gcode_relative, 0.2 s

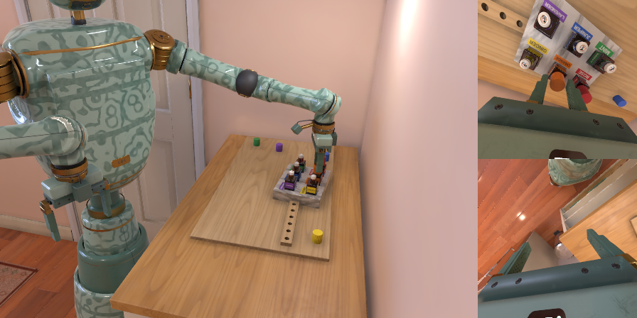R 345 -224 1028, 0 0 -100, 0 100 0, 110. L 542 465 970, 0 1 -100, -62 79 1, 36. Base. Camera 1047 -494 1526, -59 67 -45, 75 66 0

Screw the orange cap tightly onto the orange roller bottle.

T2 G91 G1 X-0.3 Y-0.3 Z-0.2 A0.0 B0.1 C12.1 S23.1
